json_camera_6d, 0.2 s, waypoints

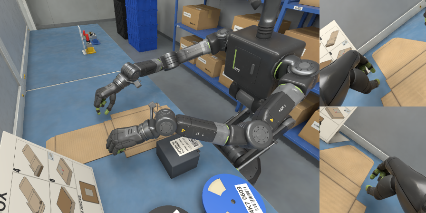R -256 24 816, -29 91 29, -73 -1 -69, 9, tips 15 30 124, 15 63 125, 6 44 74, -10 40 66, -21 39 60. L -161 153 660, -45 69 57, 87 20 44, 10, tips 15 -29 124, 15 -64 126, 6 -44 75, -10 -40 66, -21 -39 59. Base. Camera 1386, 2 -78 -62
{"right": {"position": [-0.256, 0.024, 0.816], "rotation": [0.625, 0.410, -0.664, -0.726, -0.006, -0.687], "gripper": 0.009, "thumb": [0.015, 0.030, 0.124], "index": [0.015, 0.063, 0.125], "middle": [0.006, 0.044, 0.074], "ring": [-0.010, 0.040, 0.066], "little": [-0.021, 0.039, 0.060]}, "left": {"position": [-0.161, 0.153, 0.660], "rotation": [-0.189, -0.691, 0.697, 0.874, 0.205, 0.440], "gripper": 0.010, "thumb": [0.015, -0.029, 0.124], "index": [0.015, -0.064, 0.126], "middle": [0.006, -0.044, 0.075], "ring": [-0.010, -0.040, 0.066], "little": [-0.021, -0.039, 0.059]}, "base": [0.000, 0.000, 0.000]}

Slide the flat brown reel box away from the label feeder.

{"right": {"position": [-0.256, 0.033, 0.824], "rotation": [0.625, 0.410, -0.665, -0.726, -0.006, -0.687], "gripper": 0.009, "thumb": [0.016, 0.029, 0.124], "index": [0.015, 0.064, 0.125], "middle": [0.006, 0.044, 0.074], "ring": [-0.010, 0.040, 0.066], "little": [-0.021, 0.039, 0.060]}, "left": {"position": [-0.161, 0.163, 0.669], "rotation": [-0.189, -0.692, 0.697, 0.874, 0.204, 0.440], "gripper": 0.010, "thumb": [0.015, -0.029, 0.124], "index": [0.015, -0.065, 0.126], "middle": [0.006, -0.044, 0.074], "ring": [-0.010, -0.040, 0.066], "little": [-0.021, -0.039, 0.059]}, "base": [0.000, 0.000, 0.000]}
